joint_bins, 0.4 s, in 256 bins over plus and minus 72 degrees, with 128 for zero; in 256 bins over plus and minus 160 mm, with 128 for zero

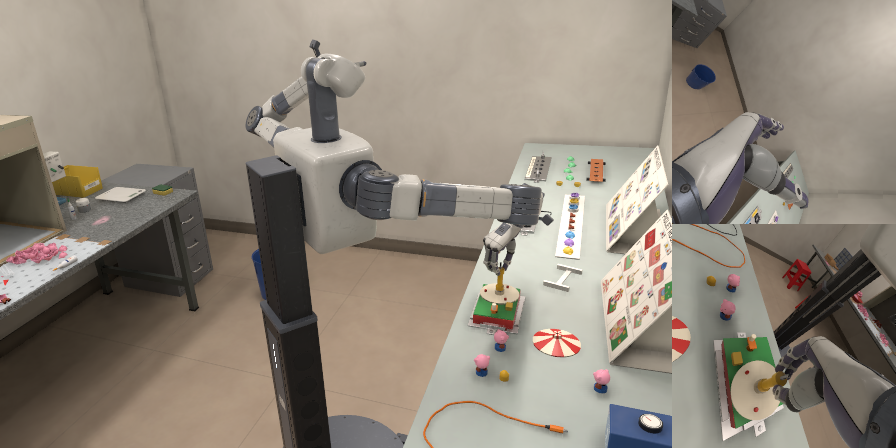R joints 80 26 -103 69 -66 97 44, 503 -168 129, 0 0 -100, -100 4 0, 15, tips 14 32 124, 24 63 126, 6 60 124, -10 43 56, -22 42 51. L joints 95 92 -38 144 -128 109 -10, 377 446 661, 99 10 3, 8 -93 36, 96, tips 15 12 123, 21 -106 124, 4 -106 125, -13 -107 122, -28 -104 102. Torso joints 792. Base. Camera -532 -1302 990, 37 83 -42, 89 -44 -8

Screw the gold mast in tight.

123 151 135 146 138 89 188 1 128 122 130 128 130 129 128 132 129 128 128 128 128 128 128 128 128 128 128 128 128 128 255 128 128 128 128 128 128 128 128 128 128 128 128 128 128 128 128 128 128 128
